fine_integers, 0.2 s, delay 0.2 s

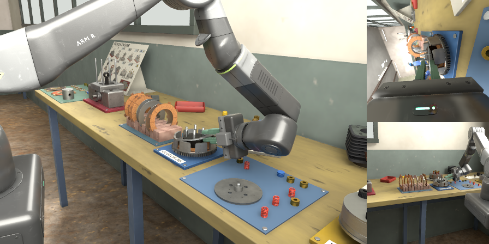R 600 122 66, -27 92 -28, 7 -27 -96, 11. Base. Camera 215 -562 360, 39 87 -31, 91 -41 2
59997,12240,6566,-18381,-2629,2052,1141,0,0,0

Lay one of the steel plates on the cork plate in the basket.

60178,11663,6811,-18360,-2591,2099,1631,-1,13,1
